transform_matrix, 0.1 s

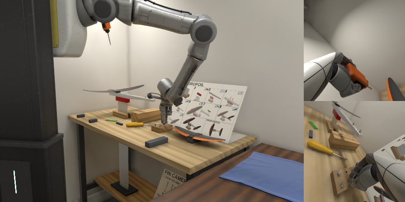R 434 -438 59, 5 0 -100, 100 5 5, 3, tips 17 40 135, 26 59 136, 7 58 136, -11 44 69. L 730 -13 648, 39 -9 -92, -82 42 -39, 36, tips 14 -24 134, 26 -76 136, 7 -77 136, -12 -70 132. Base. Camera -829 -554 391, 97 14 -17, 15 -99 0
right matrix: -0.045 0.998 0.053 0.434 0.999 0.045 0.004 -0.438 0.001 0.053 -0.999 0.059; gripper: 0.003; thumb: 0.017 0.040 0.135; index: 0.026 0.059 0.136; middle: 0.007 0.058 0.136; ring: -0.011 0.044 0.069
left matrix: -0.422 -0.820 0.386 0.730 -0.902 0.422 -0.091 -0.013 -0.089 -0.387 -0.918 0.648; gripper: 0.036; thumb: 0.014 -0.024 0.134; index: 0.026 -0.076 0.136; middle: 0.007 -0.077 0.136; ring: -0.012 -0.070 0.132
base: 0.000 0.000 0.000

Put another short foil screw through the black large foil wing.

right matrix: -0.044 0.998 0.053 0.438 0.999 0.044 0.004 -0.433 0.002 0.053 -0.999 0.090; gripper: 0.000; thumb: 0.017 0.042 0.134; index: 0.025 0.057 0.135; middle: 0.007 0.057 0.135
left matrix: -0.422 -0.820 0.387 0.730 -0.902 0.422 -0.091 -0.013 -0.088 -0.388 -0.918 0.649; gripper: 0.021; thumb: 0.020 -0.061 0.120; index: 0.023 -0.055 0.129; middle: 0.005 -0.060 0.129; ring: -0.012 -0.071 0.133
